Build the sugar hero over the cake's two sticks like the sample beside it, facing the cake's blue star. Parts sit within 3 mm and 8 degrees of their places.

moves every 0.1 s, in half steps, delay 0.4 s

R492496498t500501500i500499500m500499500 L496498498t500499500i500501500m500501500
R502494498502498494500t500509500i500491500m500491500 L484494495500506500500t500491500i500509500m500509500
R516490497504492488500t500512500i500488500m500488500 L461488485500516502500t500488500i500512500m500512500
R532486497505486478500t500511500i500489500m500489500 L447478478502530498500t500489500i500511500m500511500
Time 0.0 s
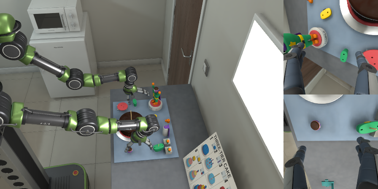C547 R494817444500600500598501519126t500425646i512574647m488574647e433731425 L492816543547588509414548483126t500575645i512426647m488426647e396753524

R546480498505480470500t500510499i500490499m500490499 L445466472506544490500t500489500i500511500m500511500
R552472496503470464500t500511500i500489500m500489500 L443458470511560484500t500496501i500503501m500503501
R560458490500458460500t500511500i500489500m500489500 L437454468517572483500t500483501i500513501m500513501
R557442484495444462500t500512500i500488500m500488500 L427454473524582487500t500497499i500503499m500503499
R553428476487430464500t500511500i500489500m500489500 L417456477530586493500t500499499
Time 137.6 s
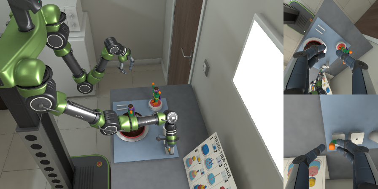C547 R540825448500600500488500599026t500478645i512521647m488521647e456754442 L475759553509600501576493564026t500522646i512479647m488479647e407775537

Rt500505500i500494500m500494500
Rt500505500i500494500m500494500
Rt500505500i500499499m500499499
Rt500503498i500497498m500497498
Ri500497498m500496498
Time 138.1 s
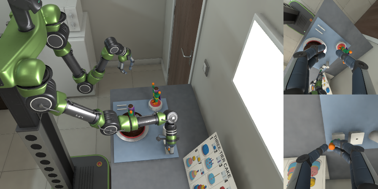C547 R541825448500600500488500599010t500486646i512513647m488513647e456754442 L475759553509600501576493564026t500522646i512479647m488479647e407775537

R498500498
Rt500502499
Rm500497499
hold
hold
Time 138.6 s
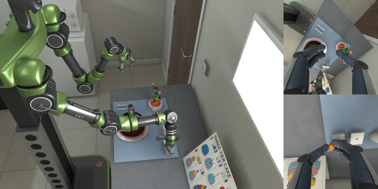C547 R541825448500600500488500599007t500487645i512511646m488511647e456754442 L475759553509600501576493564026t500522646i512479647m488479647e407775537

R496490498
R496478498
R498466498
R496456498500502500500
R484446497500518500500
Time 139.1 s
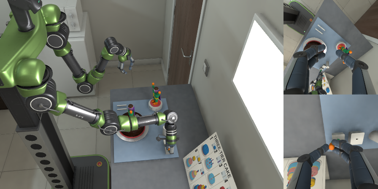C547 R541825448500600500488500599006t500487645i512511646m488511647e456754442 L475759553509600501576493564026t500522646i512479647m488479647e407775537

R476438495502538498500
R486428505507556484500
R509424520515564467500
R530424541524564453500
R540428560534562445500
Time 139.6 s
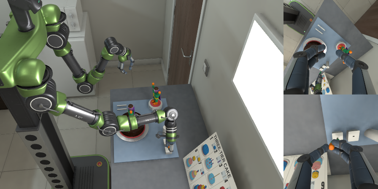C547 R539816447501600500498500600006t500487645i512511646m488511647e454755442 L475759553509600501576493564026t500522646i512479647m488479647e407775537

R537434577542562442500
R523440587550564448500
R508446596558564460500
R494448598565566469500
R480450601569564481500
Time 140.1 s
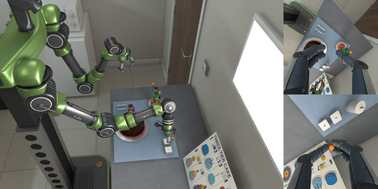C547 R545800457536593511539474588006t500487645i512511646m488511647e450759442 L475759553509600501576493564026t500522646i512479647m488479647e407775537

R468452599572564493500
R454452598572562505500
R442454596573562517500
R425456591571560529500
R415456587568560539500
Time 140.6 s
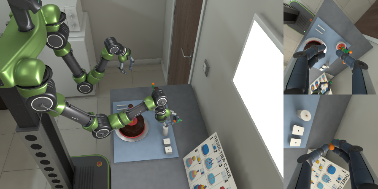C547 R545789479564573525562432540006t500487645i512511646m488511647e443763443 L475759553509600501576493564026t500522646i512479647m488479647e407775537

R401460576560560548500
R391462568550560556500
R380466557541560564500
R372468547531560569500
R363470537519560573500
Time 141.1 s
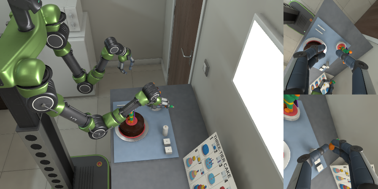C547 R529779499562572531579444473006t500487645i512511646m488511647e437766444 L475759553509600501576493564026t500522646i512479647m488479647e407775537

R357470530511562574500
R355468522501564572500
R357468520493568568500
R373480519486570561500
R399500520486574549500
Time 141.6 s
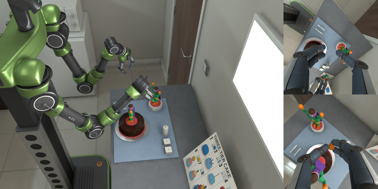C547 R501773509534591525571493429006t500487645i512511646m488511647e432768446 L475759553509600501576493564026t500522646i512479647m488479647e407775537

R449524514489572532500 L498498498
R492540506497564516500
R512534502500544506500
R510520498500522500500
R504504498
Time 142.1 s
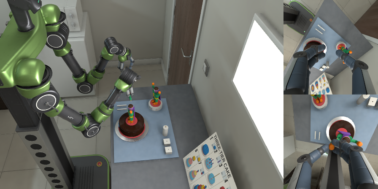C547 R476771513503600508524507403006t500487645i512511646m488511647e425770449 L475759553509600500576493564026t500522646i512479647m488479647e407775537

hold
hold
R506506490498506498500
R515512483496510496500
R515512483496510496500
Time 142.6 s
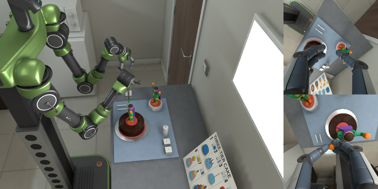C547 R478775513502600507505507400006t500487645i512511646m488511647e423771447 L475759553509600501576493564026t500522646i512479647m488479647e407775537

hold
hold
hold
hold
R496498498498494500500
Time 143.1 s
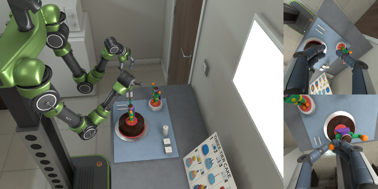C547 R481777511504600505500505400006t500487645i512511646m488511647e422772446 L475759553509600501576493564026t500522646i512479647m488479647e407775537

R496500498496490502500
R498506498
R498512498
R498518498500498500500
R498520498
R496522498
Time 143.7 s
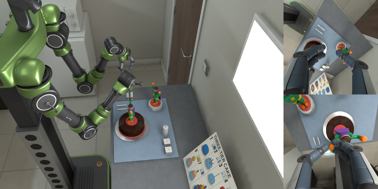C547 R481778511504600503504503400006t500487645i512511646m488511647e423771447 L475759553509600501576493564026t500522646i512479647m488479647e407775537

R496520498
R496514498
hold
hold
hold
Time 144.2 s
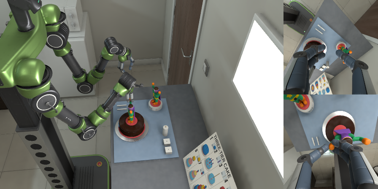C547 R480782511503600503505503400006t500487645i512511646m488511647e421772446 L475759553509600501576493564026t500522646i512479647m488479647e407775537

Ri500499500m500498499
Rt500501500m500499500
Rt500499500i500501500m500501500
Rt500498500i500502500m500502500
Rt500496500i500504500m500504500
Rt500495500i500505500m500505500
